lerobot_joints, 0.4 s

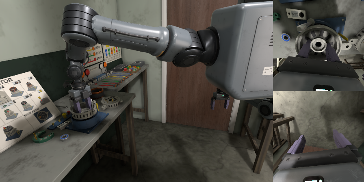R joints 8 -1 -6 91 2 -99 4, 480 -203 701, 0 0 -100, 0 100 0, 94. L joints 40 113 -65 95 -66 15 -50, 219 700 917, 0 0 -100, 77 -63 0, 52. Torso joints 372. Base. Camera -486 441 1288, 92 -3 -38, -6 -100 -7
{"right_j1.pos": 8.4, "right_j2.pos": -0.6, "right_j3.pos": -6.3, "right_j4.pos": 90.6, "right_j5.pos": 2.3, "right_j6.pos": -99.0, "right_j7.pos": 4.0, "right_grip.pos": 100, "left_j1.pos": 40.2, "left_j2.pos": 113.1, "left_j3.pos": -65.5, "left_j4.pos": 94.5, "left_j5.pos": -65.8, "left_j6.pos": 15.3, "left_j7.pos": -50.3, "left_grip.pos": 55, "t1.pos": 372.3, "forward.pos": 0.0, "left.pos": 0.0, "turn_left.pos": 0.0}

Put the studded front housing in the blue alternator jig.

{"right_j1.pos": 8.4, "right_j2.pos": -0.6, "right_j3.pos": -6.3, "right_j4.pos": 90.6, "right_j5.pos": 2.3, "right_j6.pos": -99.0, "right_j7.pos": 4.0, "right_grip.pos": 100, "left_j1.pos": 40.0, "left_j2.pos": 112.3, "left_j3.pos": -67.2, "left_j4.pos": 94.3, "left_j5.pos": -63.8, "left_j6.pos": 14.7, "left_j7.pos": -50.0, "left_grip.pos": 45, "t1.pos": 372.4, "forward.pos": -0.3, "left.pos": 0.0, "turn_left.pos": 0.0}
